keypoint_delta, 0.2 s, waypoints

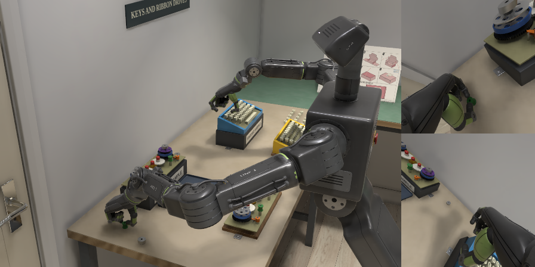R 98 689 1727, 0 100 0, -97 0 24, 32, tips 15 14 109, 15 79 109, 6 44 74, -10 40 66, -21 39 59. L -243 856 1191, 1 100 0, 92 0 -40, 6, tips 18 -29 107, 19 -56 109, 6 -44 68, -10 -40 61, -21 -40 55. Base. Camera 1687, 0 41 91, 100 0 0

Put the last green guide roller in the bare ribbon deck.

R500500500504500499495500501t500500500i500500500m500500499r500500499l500500500 L501496500495500502505500498t499498498i500505497m500500497r500499497l500500498 B500500500
